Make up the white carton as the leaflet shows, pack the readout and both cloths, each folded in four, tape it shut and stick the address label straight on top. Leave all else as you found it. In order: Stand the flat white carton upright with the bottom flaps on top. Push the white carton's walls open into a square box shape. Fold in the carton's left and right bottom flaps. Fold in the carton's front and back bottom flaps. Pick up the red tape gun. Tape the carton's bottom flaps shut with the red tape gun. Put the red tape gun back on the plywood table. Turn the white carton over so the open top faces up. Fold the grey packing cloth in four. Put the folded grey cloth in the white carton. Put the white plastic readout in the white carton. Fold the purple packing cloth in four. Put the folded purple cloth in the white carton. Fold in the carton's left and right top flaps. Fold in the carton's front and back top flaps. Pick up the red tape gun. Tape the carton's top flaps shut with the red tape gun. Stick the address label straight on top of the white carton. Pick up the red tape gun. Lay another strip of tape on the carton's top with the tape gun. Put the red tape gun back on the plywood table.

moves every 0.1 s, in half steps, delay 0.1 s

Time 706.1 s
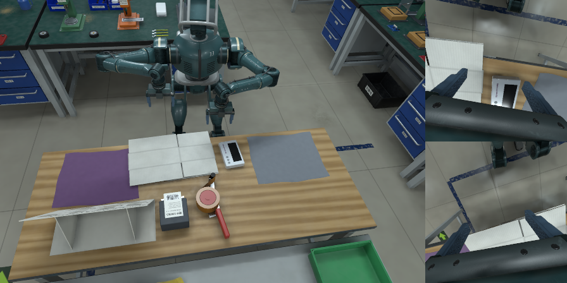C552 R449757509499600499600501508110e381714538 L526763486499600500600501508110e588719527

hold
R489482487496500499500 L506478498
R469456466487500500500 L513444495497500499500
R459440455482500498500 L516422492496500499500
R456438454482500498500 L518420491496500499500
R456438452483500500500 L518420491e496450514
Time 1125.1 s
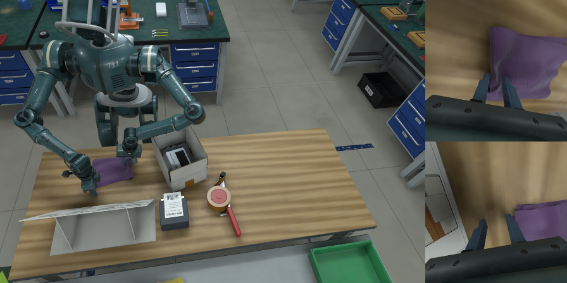C552 R383791399502600493475507597037e321723445 L411791438475597495405474481030e495717458

R499486498 L509500501
R496486499 L507500502
R480478503503502497500 L509500501499500498500
R462468507504504494500 L511500502
R450464509506504492500 L511498502501500497500
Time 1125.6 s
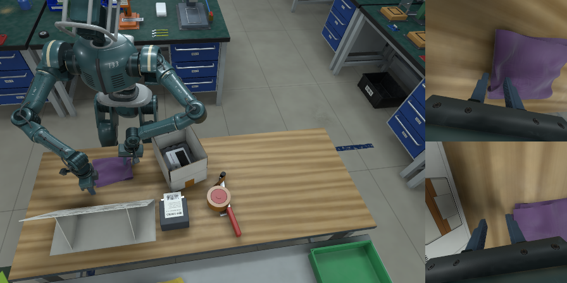C552 R381786399503600494476507597037e318721445 L414791438475597495405474481030e497717459

R450464507506506492500 L513498502501500496500
R451466506506506494500e451478511 L513498500501500496500
R451466506508506493500e450480515 L511498502
R451464506507506491500 L511498502501500497500
R450464509506504492500 L511496500501500496500
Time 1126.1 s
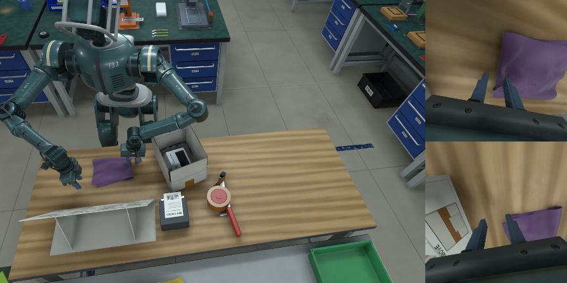C552 R367776401510599499481503598037e303716448 L417791439478597496404477481030e499716460

R445466517505504490500 L503482497501500491500
R435468525504506488500 L493466492502500489500
R430468529504506486500 L486458490504500486500
R432468528504506486500 L488458489504500486500e468468469
R432466528504506486500 L488458489502500487500e469466471
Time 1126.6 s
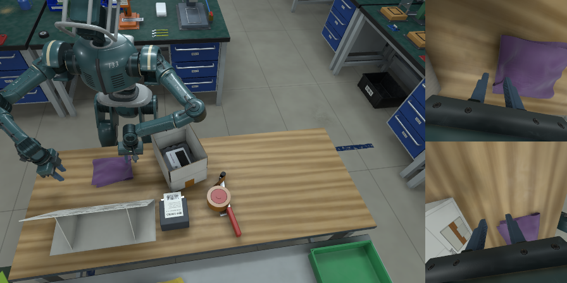C552 R351766406521598501486501599037e286714458 L417785438486599497403486481030e495712457

R430466531504506486500 L488458489502500487500e465474474
R432468530502504487500 L488458489504500486500
R437470526502504489500 L490462489502500487500
R461482516 L494478494
R487494505501502497500 L499492498501500497500
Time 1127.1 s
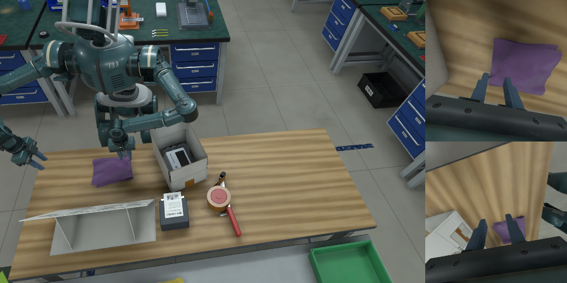C552 R332757414533594502491501600037e270711474 L414773435499600499402499481030e487705450

R500500500502500499500
hold
hold
L499516498499498503509
L501534496499496503500
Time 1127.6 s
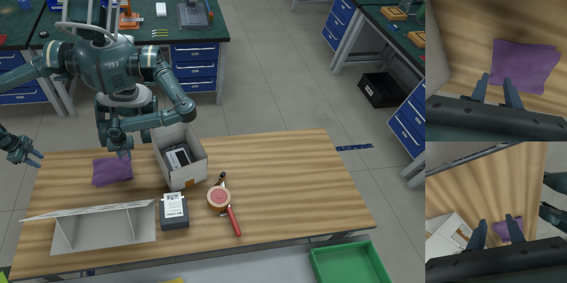C552 R330756414534594503492500600037e269711475 L414772434500600500402500481030e486704449

L503540497501494502500
L503538497499494503500
L502536495499494503500
L502536495499494503500
L502538495499494503500
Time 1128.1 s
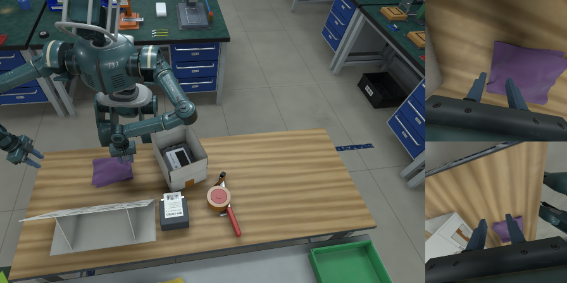C552 R330756414534594503492500600037e269711475 L414782433498600499403498476039e486709450

L503534497499494503500
L502520499
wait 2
L500500500
L500502500
L500506500
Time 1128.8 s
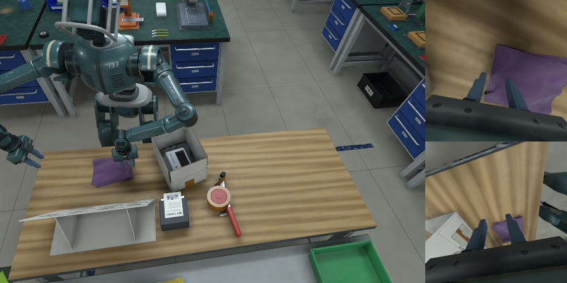C552 R330756414534594503492500600037e269711475 L415789432496600498404496472039e487713451

L498510501
L499512503
L501512502
L500512500
L500512500
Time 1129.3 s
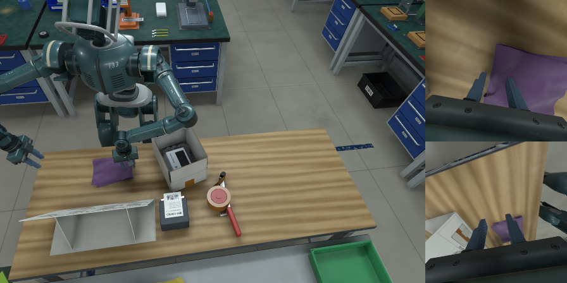C552 R330756414534594503492500600037e269711475 L415791433496600499404496472039e486715451

L499512503
L499510503501500502500
L500506500
L502502499500500500500
hold
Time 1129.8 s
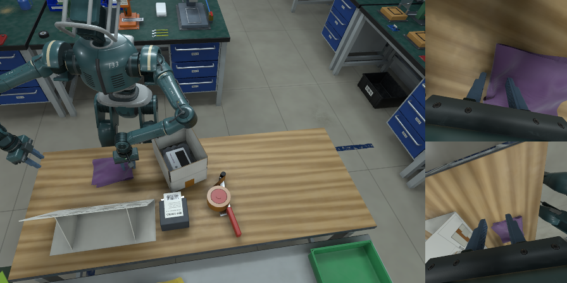C552 R330756414534594503492500600037e269711475 L414794433495600499404495472039e486716451

hold
L500502500
L500504500
L500504500
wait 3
L500504500500500500495
L497504499
L497504499500500500491
L497504499
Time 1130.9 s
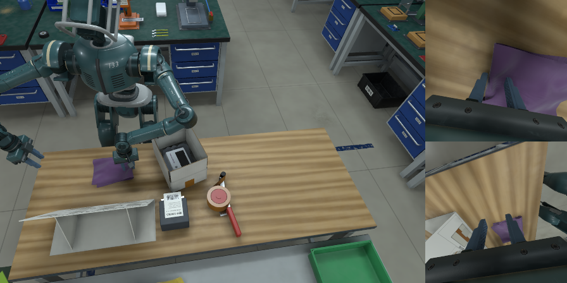C552 R330756414534594503492500600037e269711475 L414794433495600498404495472030e486717451

L497504499501500497494
L496504499
L496504499500500500495
L496504499500500500500
L496504499500500500495
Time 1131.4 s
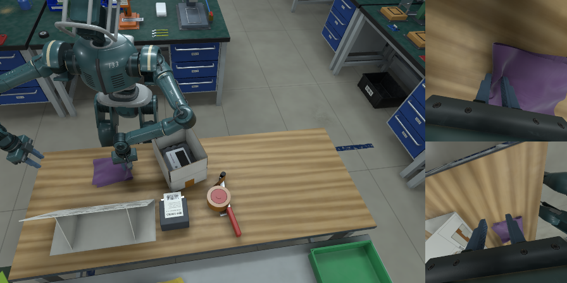C552 R330756414534594503492500600037e269711475 L413794432495600498404495472020e485717450

L495504498
L496504499502500499492
L496504499502500499492
L496504499
L495504498
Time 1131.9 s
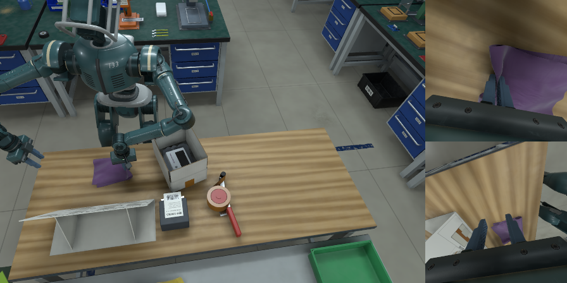C552 R330756414534594503492500600037e269711475 L412794432496600499404496472005e484717450

L493504498
L493504498
hold
hold
L498504501
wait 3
L498502501
hold
L498500501
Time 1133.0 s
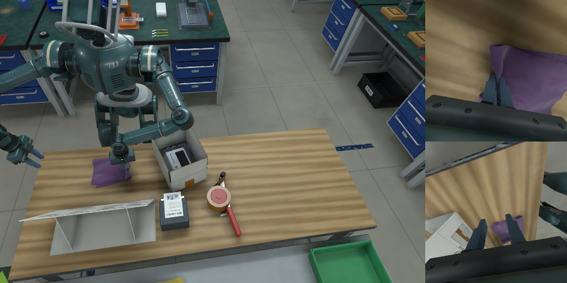C552 R330756414534594503492500600037e269711475 L410794432496600499404496472005e482717449

L498498501e497492497
L497496499500500500495
L499494498
L498486501499500498500
L496478499
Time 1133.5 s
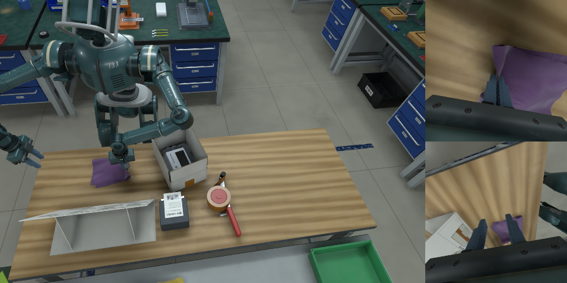C552 R330756414534594503492500600037e269711475 L410793432496600499404496472003e482716449

L495476498501500497500
L496476499
L496476499501500497500
L496476499501500496500
L495474498
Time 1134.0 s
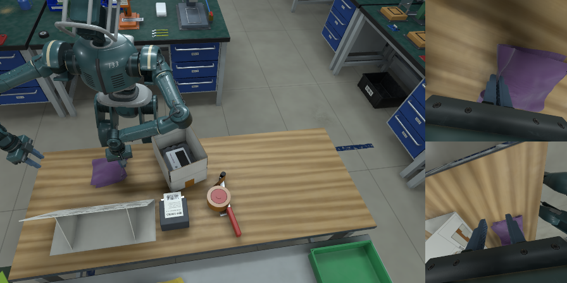C552 R330756414534594503492500600037e269711475 L409786432498600500404498472003e481713448

L495476498501500497500
L497486499
hold
hold
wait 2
L497484499
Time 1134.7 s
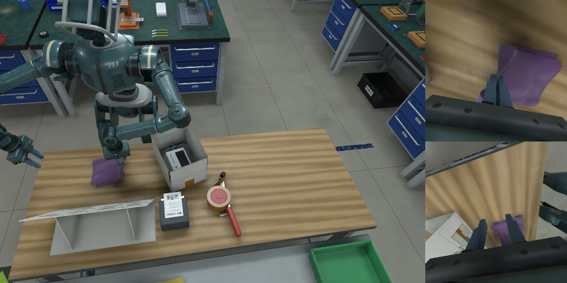C552 R330756414534594503492500600037e269711475 L408782431500600500404500472003e480710447

L496466499
L494460500
L493460498
L493460498
L493460498
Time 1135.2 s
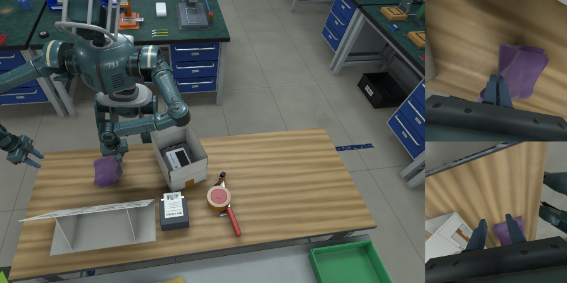C552 R330756414534594503492500600037e269711475 L407774431500600500404500472003e479706446

L493460498
L493460498
L493462498
L493460498
L495460498
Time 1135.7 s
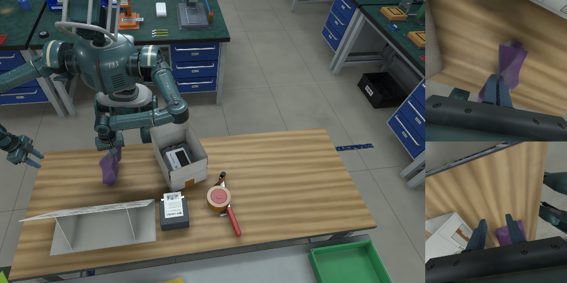C552 R330756414534594503492500600037e269711475 L405763430500600500404500472003e478701445

L493460498e493470498
Re500494500 L494462500e494472500
L494462500
L493460498
R500502500 L493460498
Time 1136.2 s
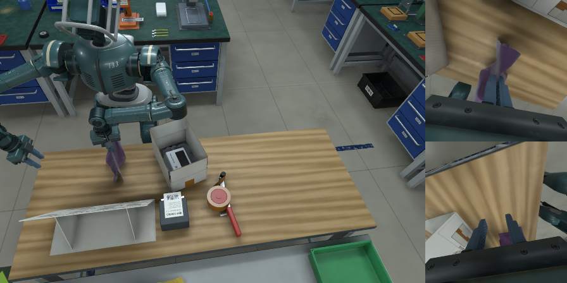C552 R330756414534594503492500600037e269710475 L403752430500600500404500472003e477695445

L493460498
L493462498
L497476499
hold
L500500500
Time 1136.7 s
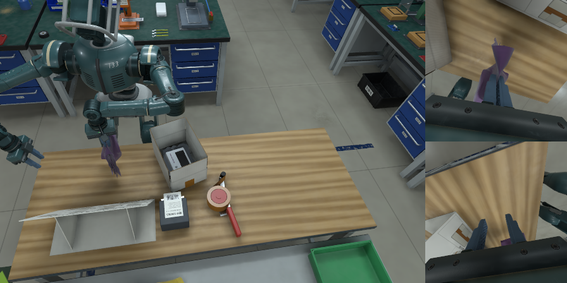C552 R330756414534594503492500600037e269710475 L402742430500600500404500472003e475690445

hold
hold
hold
hold
hold
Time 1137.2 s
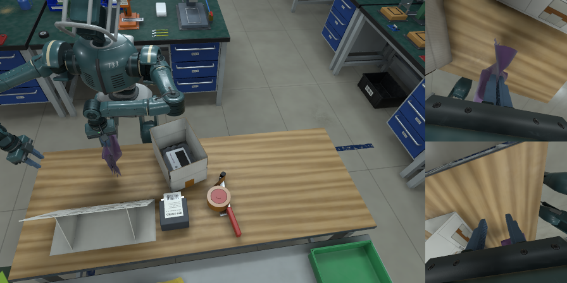C552 R330756414534594503492500600037e269710475 L402742430500600500404500472003e475690445

hold
hold
hold
hold
hold
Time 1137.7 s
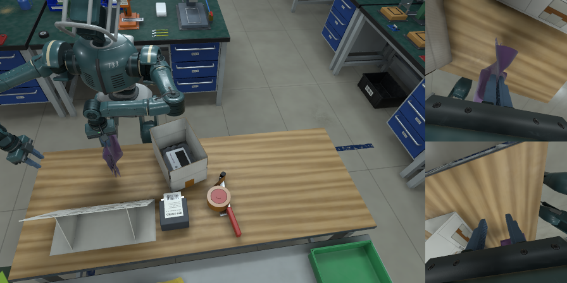C552 R330756414534594503492500600037e269710475 L402742430500600500404500472003e475690445

hold
hold
hold
hold
hold
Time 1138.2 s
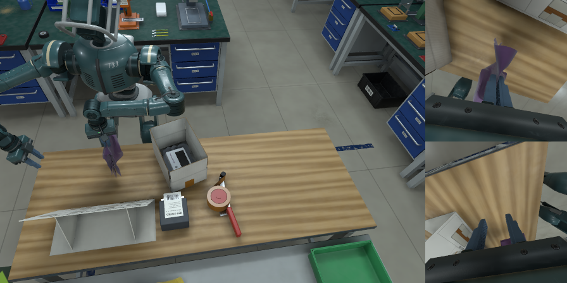C552 R330756414534594503492500600037e269710475 L402742430500600500404500472003e475690445

hold
hold
hold
L499482498499512496500
L497462499495522491500
L497452499494526489500
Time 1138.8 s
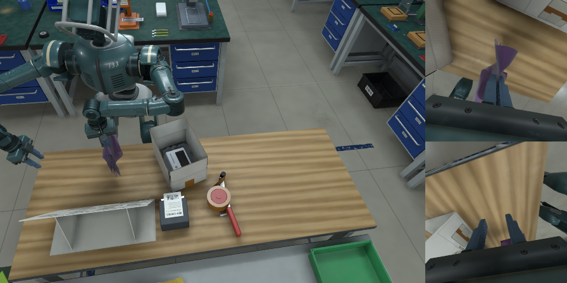C552 R330756414534594503492500600037e269710475 L402741430501600500403501476003e474689444

L497454499495526491500
L499456496497526491500
L499456496497526491500
L495454498495528491500e484456508
L497454499495528491500e483446512
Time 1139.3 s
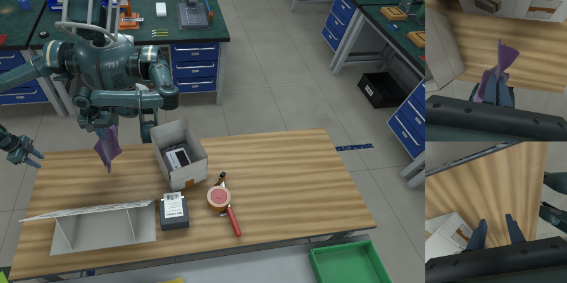C552 R330756414534594503492500600037e269710475 L401728429509599494400509500003e469681444

L497454499494526489500e485454512
L497456497495526491500e485458512
L496464499495528491500e486458515
L496474506494530489500e486464514
L494476508493532487500e486466514
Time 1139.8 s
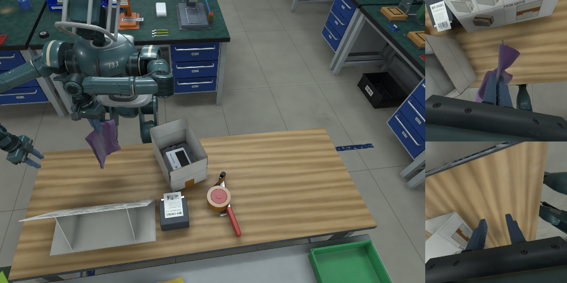C552 R330756414534594503492500600037e269710475 L400716429515598486405518525003e465668448

L494476508496530489500e487462517
L494476508496530489500e488468515
L494474506494530489500e491478512
L494474506494530489500e491474516
L494476506494530489500e492466520
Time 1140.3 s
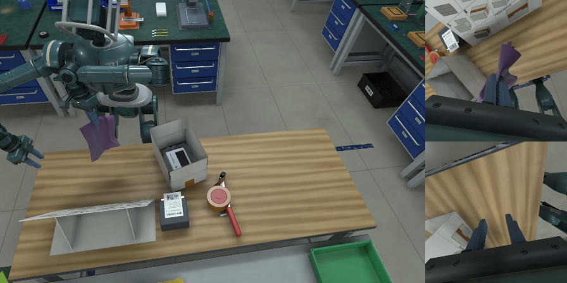C552 R330756414534594503492500600037e269710475 L398709431520595475419530550003e462660452

L492476507494532489500e493472517
L492474507494532489500e494482513
L492474507494530489500
L492474507494530489500
L493476509496530489500e498478518
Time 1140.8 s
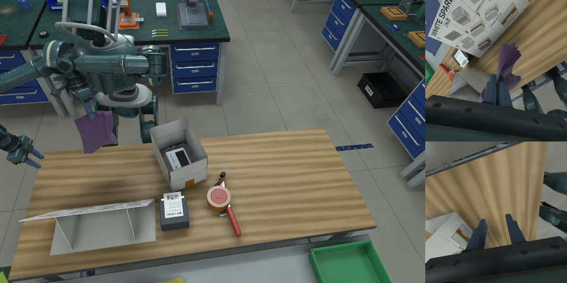C552 R330756414534594503492500600037e269710475 L396702433521591464441541569003e460653456

L492476507496532489500e499468526
L492474507494532489500e501476521
L492476507495528491500e502486512
L497486503498516494500
L498496501499506498500
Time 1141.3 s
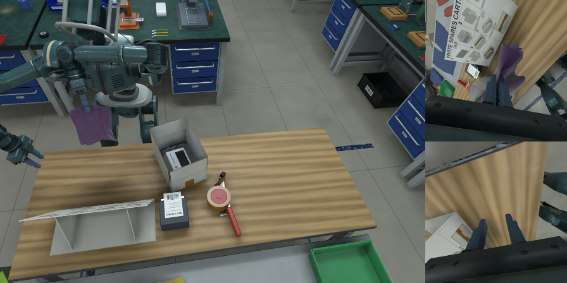C552 R330756414534594503492500600037e269710475 L394695435518587454467549580003e459648461

L500500500
hold
hold
B500502500
B499505501
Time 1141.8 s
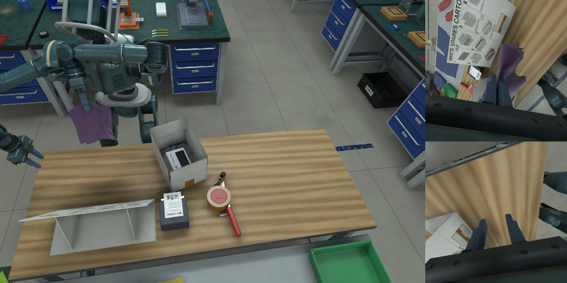C552 R330756414534594503492500600037e269710475 L394695435517587453470550581003e459648461

B498510502
B497514503
B497518503
B497522504
B496525505
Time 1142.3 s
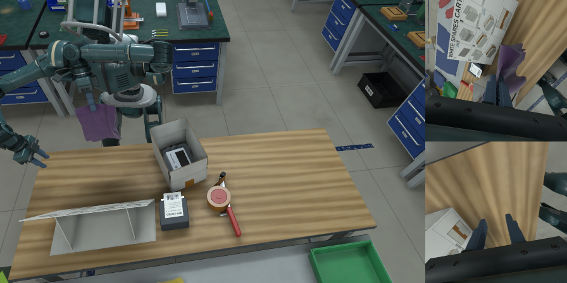C552 R337756415534594503491500600037e276710475 L401695436518587453469550581003e466648462

B495528505
B494530505
B494533506
B494535507
B494536507
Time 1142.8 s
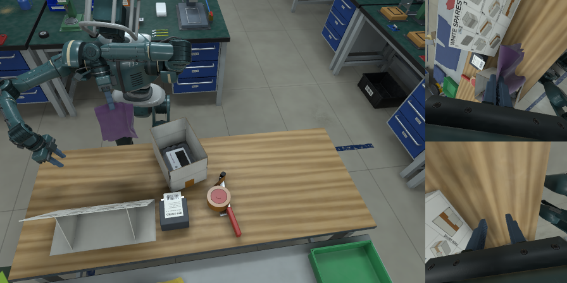C552 R355756416534594504489500599037e292710475 L418695439519587454467550580003e483648467

B494536507
B494537507
B493537507
B493537507
B494535506
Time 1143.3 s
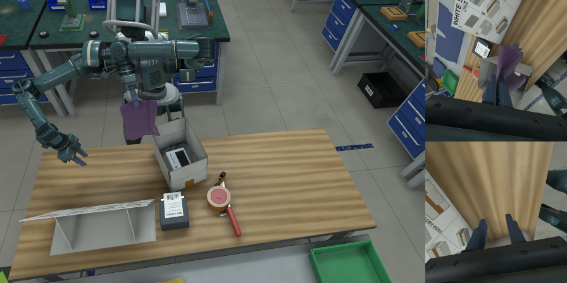C552 R379756419534594505486500599037e315710476 L441695443520587454465550579003e505648472

B494534506
B494531506
B495530506
B496527505
B496524504
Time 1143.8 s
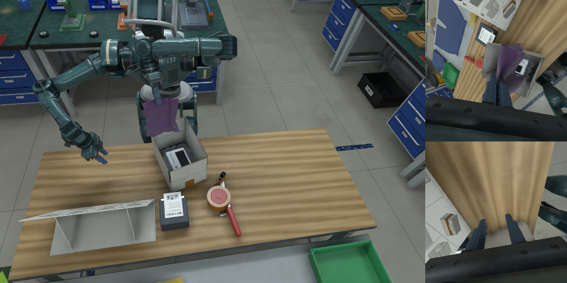C552 R400756422534594505484500599037e334710477 L462695448521587455463550578003e525648478

B496520504
B497516503
B498513503
B499509502
B499505501
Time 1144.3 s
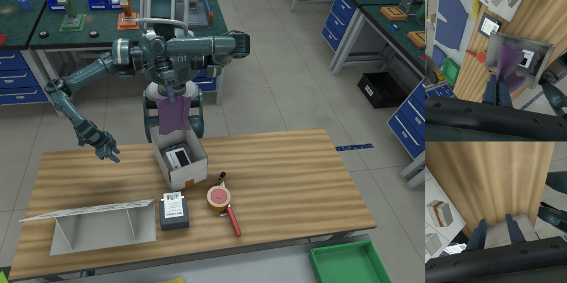C552 R412756423534594506483500598037e346710478 L474695450521587455462550578003e537648482

hold
hold
hold
hold
hold
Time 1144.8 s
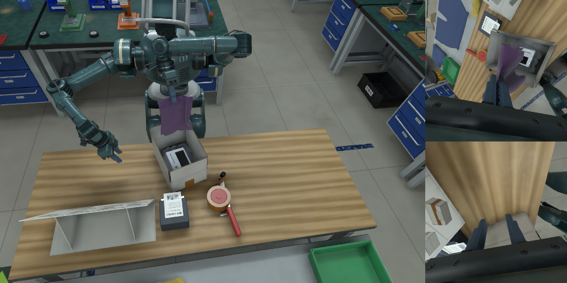C552 R413756424534594506482500598037e347710479 L475695451522587455462550578003e538648482

hold
hold
hold
hold
hold
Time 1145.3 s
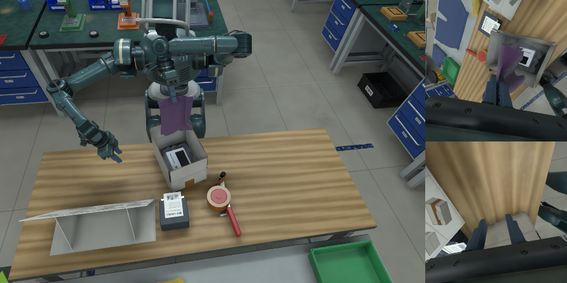C552 R413756424534594506482500598037e347710479 L475695451522587455462550578003e538648482

hold
hold
hold
hold
hold
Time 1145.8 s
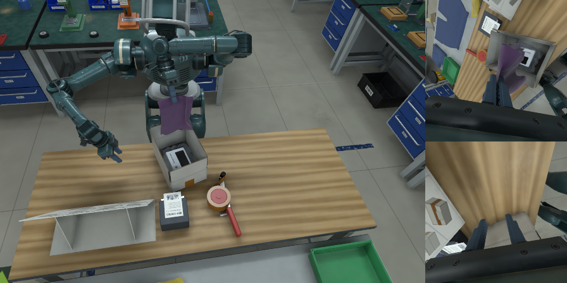C552 R413756424534594506482500598037e347710479 L475695451522587455462550578003e538648482

hold
hold
R500510500e500510500 L500510500e500510500
R500526500e500526500 L500526500e500526500
R500542500e500540500 L500540500e500538500
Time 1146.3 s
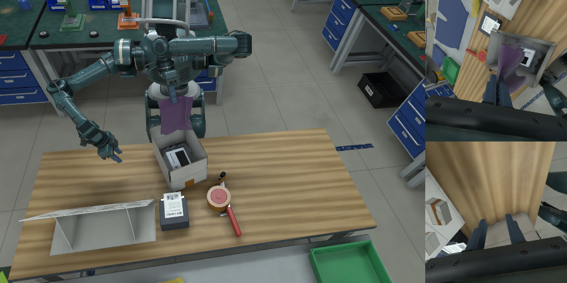C552 R413757424534594506482500598037e347711479 L475696451522587455462550578003e538648482

R500550500e500544500 L500550500e499544498
R500550500e500544500 L500552500e501546497
R500544500e500542500 L500544500e500542500
R500538500e500540500 L500536500e500540500
R500528500e500538500 L500528500e499536503
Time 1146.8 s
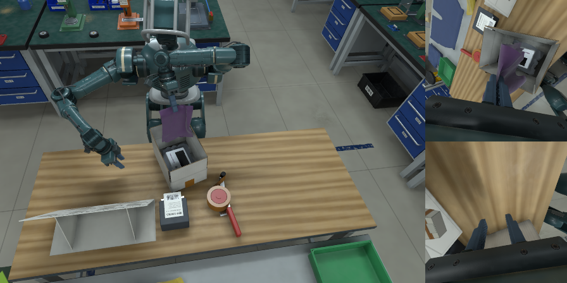C552 R413770424534594506482500598037e347722479 L475709451522587455462550578003e538660482

R500514500e500522500 L500514500e499522504
hold
hold
hold
hold
